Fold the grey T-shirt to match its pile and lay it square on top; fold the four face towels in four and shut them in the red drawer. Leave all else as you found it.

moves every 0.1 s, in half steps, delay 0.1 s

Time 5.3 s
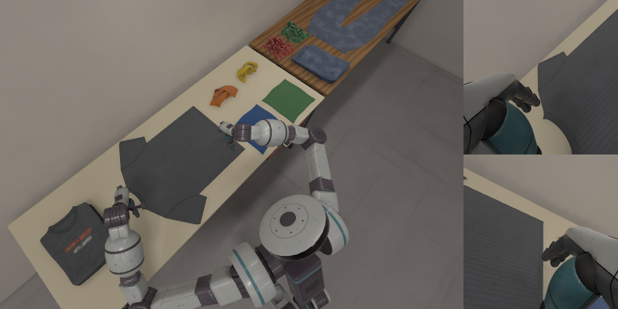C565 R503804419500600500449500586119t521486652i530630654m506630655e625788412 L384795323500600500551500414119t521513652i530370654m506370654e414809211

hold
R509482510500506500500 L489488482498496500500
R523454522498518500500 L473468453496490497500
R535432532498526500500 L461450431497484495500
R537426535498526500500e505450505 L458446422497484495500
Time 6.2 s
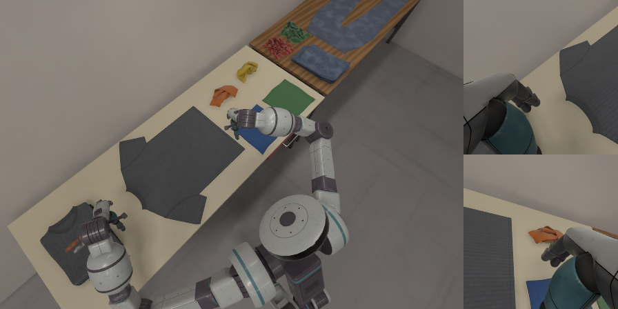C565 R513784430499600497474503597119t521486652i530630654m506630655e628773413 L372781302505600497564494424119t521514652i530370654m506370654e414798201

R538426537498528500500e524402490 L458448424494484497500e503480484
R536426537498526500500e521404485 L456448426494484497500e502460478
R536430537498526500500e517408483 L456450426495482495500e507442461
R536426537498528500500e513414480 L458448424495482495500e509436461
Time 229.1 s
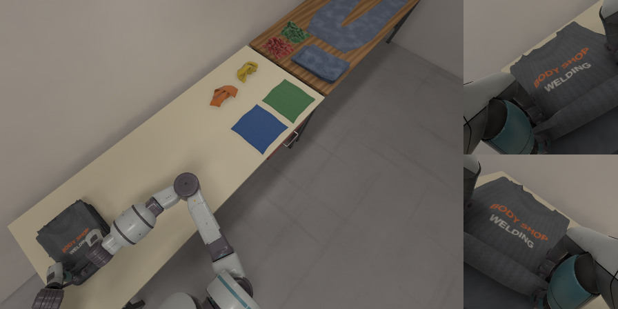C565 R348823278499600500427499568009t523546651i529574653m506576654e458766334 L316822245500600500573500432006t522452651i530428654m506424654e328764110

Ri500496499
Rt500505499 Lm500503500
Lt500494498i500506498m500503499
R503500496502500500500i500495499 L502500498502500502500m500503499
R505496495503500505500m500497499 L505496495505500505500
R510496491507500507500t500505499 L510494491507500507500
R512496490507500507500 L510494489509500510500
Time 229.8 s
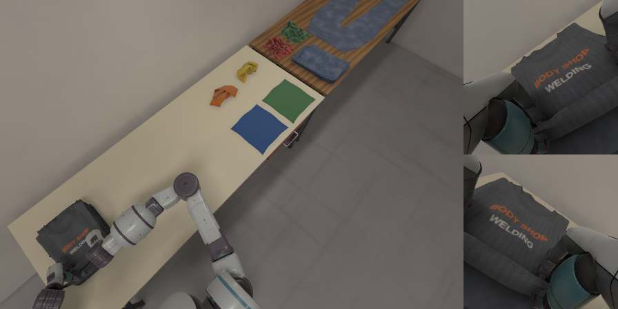C565 R348823278498600502427497568007t523546651i530573654m506575654e458766334 L316821244498600501573502432005t522452651i530428654m506425654e329764109

R512496490507500507500t500506499i500495499m500497500 L512496490509500508500
R512498492507500507500t500506498 L512498490507500507500
R512502492507500507500i500494498 L513500492507500507500
R512502492507500507500t500507498m501497499e498494498 L513500492505500507500
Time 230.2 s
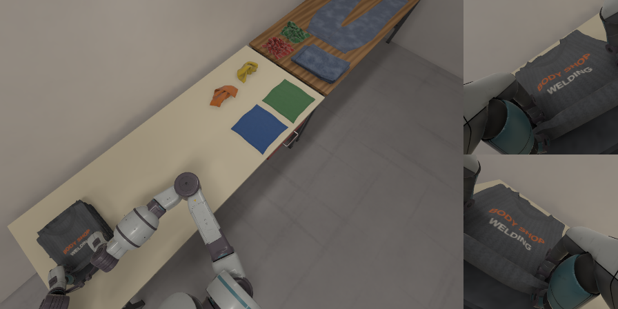C565 R350822276492599507427490568005t523547652i530573654m505574654e459766334 L318820243493599507573510432004t522452651i530428654m506426654e331765105

R512502492505500505500 L514502490505500505500
R512500490505500505500 L512502490505500505500
R510504491t499504499i500496499m500498499 L510502491t500497500i499504499m500501500
R505502495t499500500i500499500m500499500 L505500493500500500500t500502501i500501500
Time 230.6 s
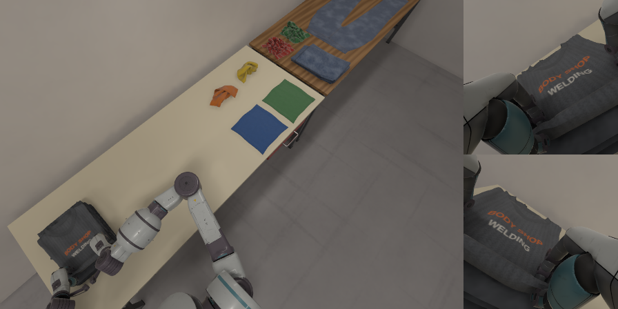C565 R353822275488599511428484567005t523547652i530572654m506573654e459765334 L321821241488599511572516433004t522452651i530428654m506426654e332767102

R505500497498500498500t499492501i500505501m500504500 L505500495t500509502i500494501m500496501
R505500497t499495501i500502500m500501500 L505500497498500498500t500506501i500496500m500500501
R505500497498500498500t499492501i500505501m499505501 L505500497496500497500t499508501i500495500m500497500
R503500496496500497500t499497500i500501500m499502500 L503500496496500497500t499502500i500499500m500501500
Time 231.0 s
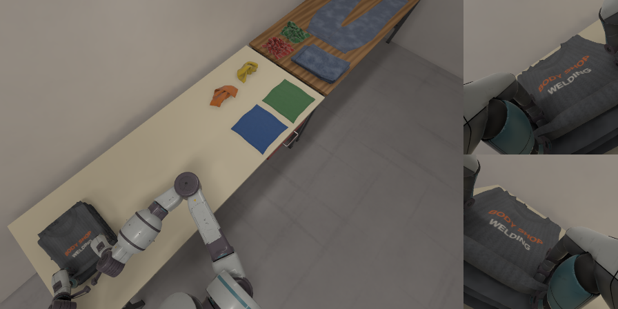C565 R354822274488599511428484567013t522542653i530576654m506576654e459765334 L322821240488599511572516433014t522458653i530424655m506423655e332767101

R503500496496500497500t500495500i500504500m500505500 L505500497t500504500i500497500m500497499
R505500497496500497500t500501500i500500499m500501500 L505500497498500498500t500501500i500500501m500499500
R505498497498500498500t500497500i500503500m500503500 L505500497496500497500t500504500i500497500m500496500
R505498497498500498500t500499500i500501500m500501500 L503500496496500497500t500501500i500499500m500499500
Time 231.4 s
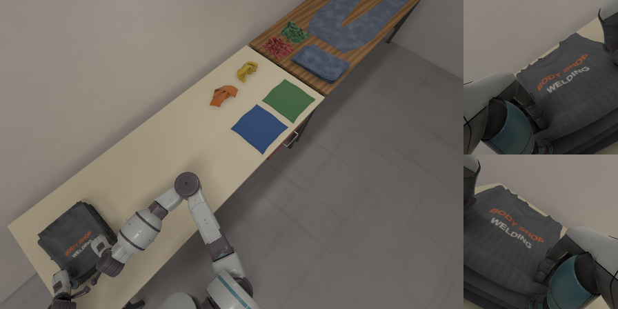C565 R355823273490599509428487568022t521537653i530579654m506580654e459765334 L323820239490599509573514433020t521462653i530421655m506422654e332766101

R503500496499500496500t500495500i500505501m500503500 L505500497498500498500t500504500i500496499m500496500
R503500496t500499500i500501500m501500500 L505500495499500496500t500501500i500499500m500499500e502490500
R503498494498500498500t500496500i500503500m500503500 Lt500504500i500496500m500497500
R505498495496500497500t500499500i500499500m500501500 L503498496496500497500t500501500i500498500m500499500
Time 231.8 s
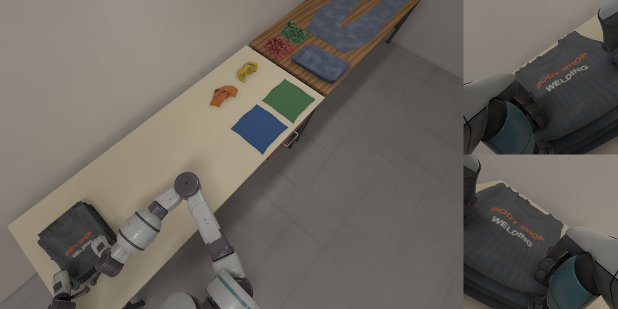C565 R355822272492599508427489568027t521534653i530582655m506582655e459765334 L324821238492599508573511432027t521465653i530418655m506418655e332766101

R505502497t500496500i500503500m500504500 L505500497t500504500i500495499m500496500
R504500499496500497500t500499500i500501500m500500499 L505498497498500498500t500501500i500499500m500499500
R505500497t500496500i500504500m500503500 L505498497498500498500t500504500i500497500m500496500
R505498495498500498500t500494500i500506500m500506500 L503498496498500498500t501507500i500495500m500494500
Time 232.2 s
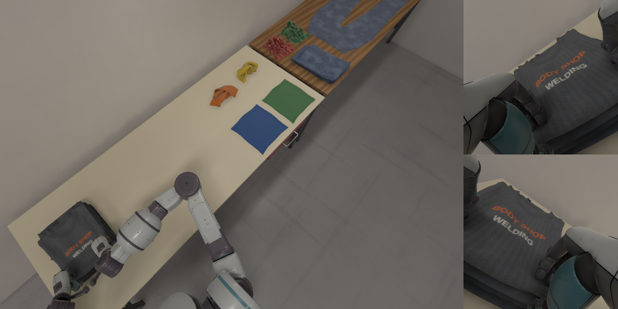C565 R356822271494600506427491568032t521531653i530584655m506585654e459765334 L324820237494600506573509432034t521468653i530413654m506415655e332765101

R503482496t500491500i500509500m500511500 L502482498498500498500t501510500i500491500m500490500
R500456498t500489500i500510500m500511500e500472500 L500458498t500511500i500489500m500490500
R500438500498500498500i500508500e500460498 L500438500498500500500t500508500i500493500
R502434500496498497500e504462499 L500434500496502497500t500505500i500497500
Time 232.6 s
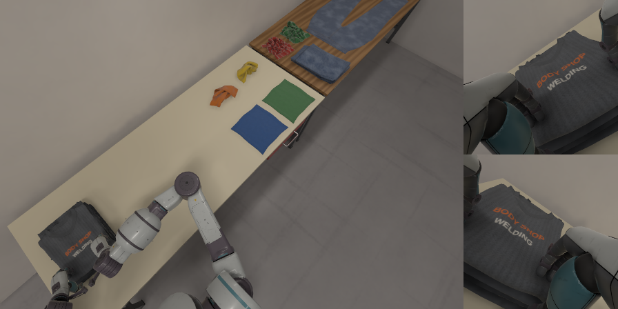C565 R357818271495600505427492568051t521523653i530594655m506595654e459763334 L325816237495600505573507432052t521477653i530404655m506405655e333764101

R499434504495498495500e508466501 L497434504495504495500
R497436508493496493500e506466499 L493440503491504492500
R492436511491496490500 L489440506491504490500
R492436513492496488500e502484500 L487440508489504490500e492468525
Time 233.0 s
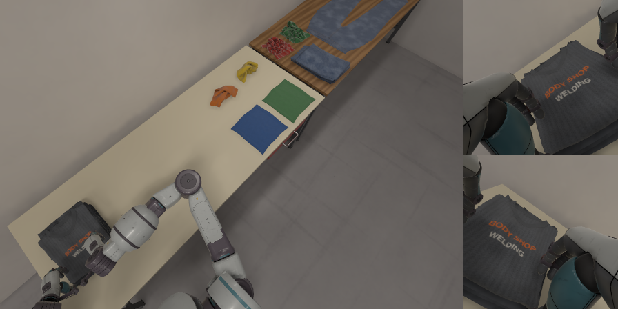C565 R357805271498600502426497567059t521518653i530598655m506598654e460755334 L325803237498600502572503430060t521482653i530401655m506402655e332760102

R491438517492496488500e504474499 L484440510489504490500
R488440520491494490500e505466497 L480442511489504492500
R488438522491494490500 L478444512491504492500
R488442524491496490500 L476448512491504490500
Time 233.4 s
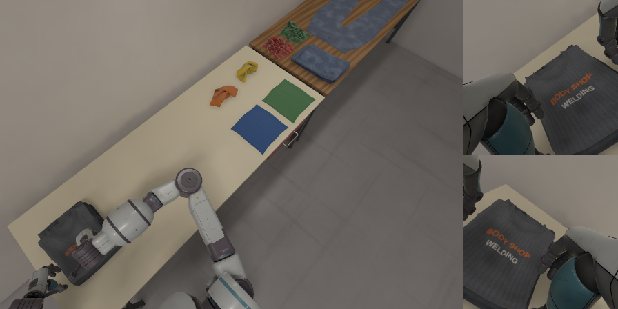C565 R355792274505600496424507564059t521518653i530598655m506598654e461749334 L322791238505600495570493428060t521482653i530401655m506402655e330753108

R486442526491496492500 L473446516491504490500
R485444528491496492500 L473450514491504492500
R490460521495496493500 L482464511493504495500
R496482510
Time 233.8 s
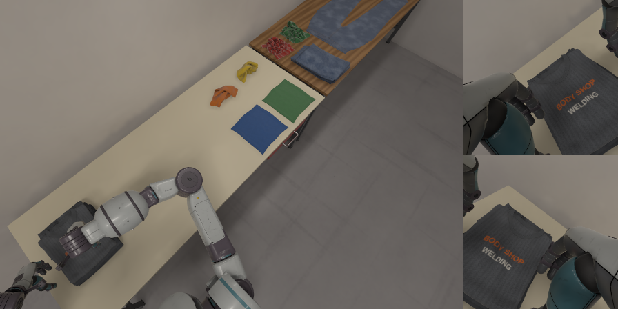C565 R353780279512599490423516561059t521518653i530598655m506598654e461746333 L317780241511599488567484427060t521482653i530401655m506402655e328749116

hold
hold
hold
hold
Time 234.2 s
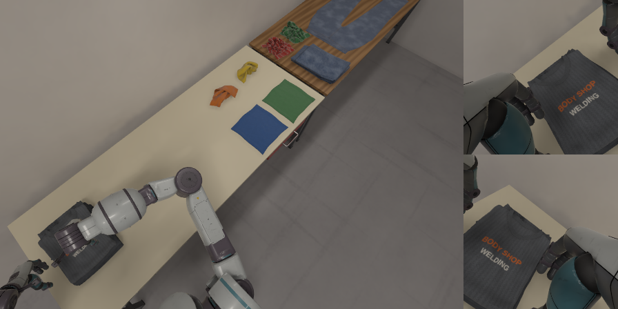C565 R352778280514599490422517560059t521518653i530598655m506598654e460745332 L316778241512598487566482427060t521482653i530401655m506402655e328748117

R500500502
B500499500
B500498500
B500496500
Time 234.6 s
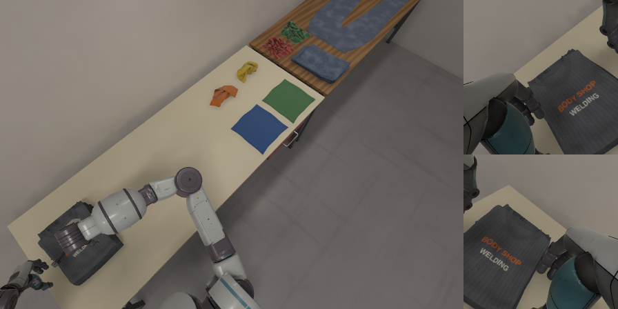C565 R352778281514599490422517561059t521518653i530598655m506598654e461745332 L316778241512598487566482427060t521482653i530401655m506402655e328748117

R500500500 B499494500
B499493500
B499492500
L500498500 B499490500
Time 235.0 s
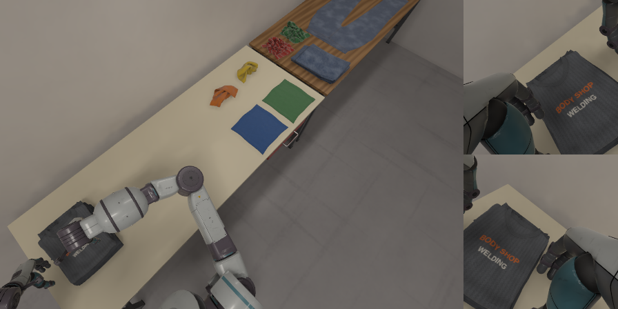C565 R354778282514599490422517561059t521518653i530598655m506598654e462745334 L318778243512598487566483427060t521482653i530401655m506402655e330748119

B498488500
B498487500
B498485500
B499484500
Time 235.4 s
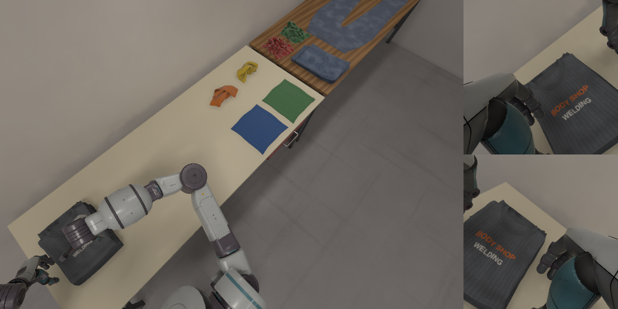C565 R358778285514599490422517561059t521518653i530598655m506598654e466745336 L322778246512598487566483427060t521482653i530401655m506402655e333748122

B498483501
B498481500
B497479500
B498478500
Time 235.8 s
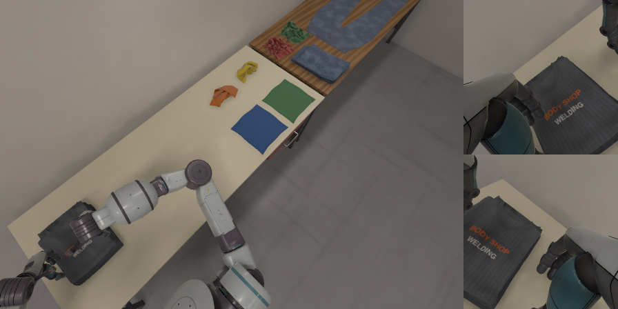C565 R363778290514599490422517561059t521518653i530598655m506598654e471745341 L327778251512598487566482427060t521482653i530401655m506402655e339748126

B497477500
B497476500
B497475500
L500500500 B497474501
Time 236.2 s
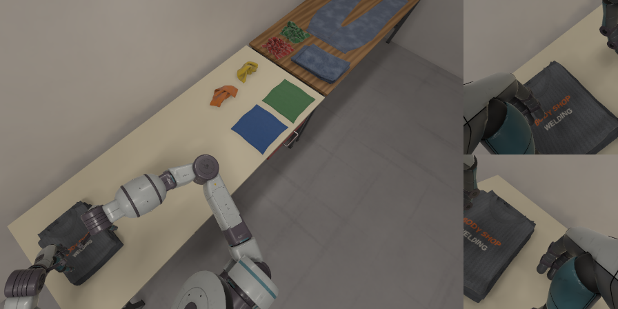C565 R371778296514599490422517561059t521518653i530598655m506598654e478745347 L334778257512598487566482427060t521482653i530401655m506402655e346748132

B497472501
B497470500
B496469500
B496469500
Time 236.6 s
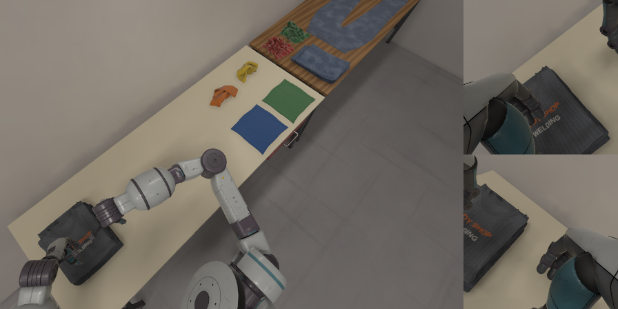C565 R380778304514599490422517560059t521518653i530598655m506598654e486745355 L343778264512598487566483427060t521482653i530401655m506402655e355748139

B496468500
B496467500
B496465500
B496464500
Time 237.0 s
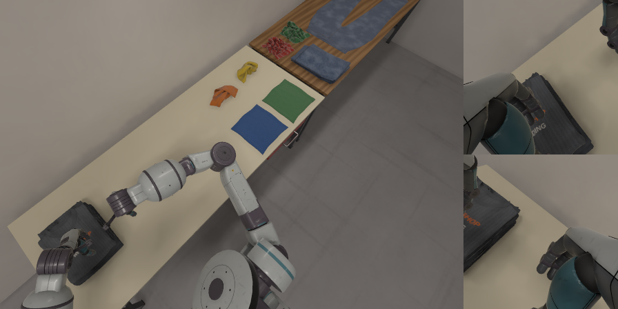C565 R390778312514599490422517560059t521518653i530598655m506598654e497745363 L353778273512598487566483427060t521482653i530401655m506402655e365748148

B496463500
B496463501
B496462501
B495461500
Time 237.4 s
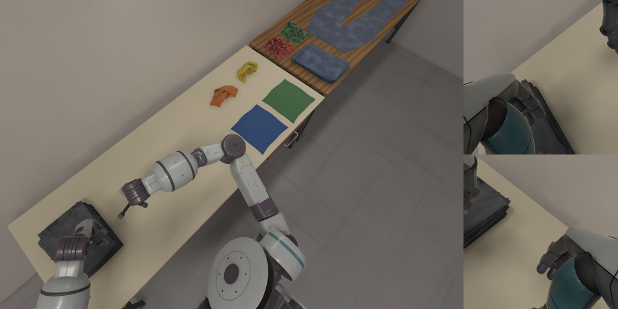C565 R401778322514599490422517560059t521518653i530598655m506598654e508745373 L365778283512598487566483427060t521482653i530401655m506402655e376748158

B495460500
B495460500
B495460501
B495459500
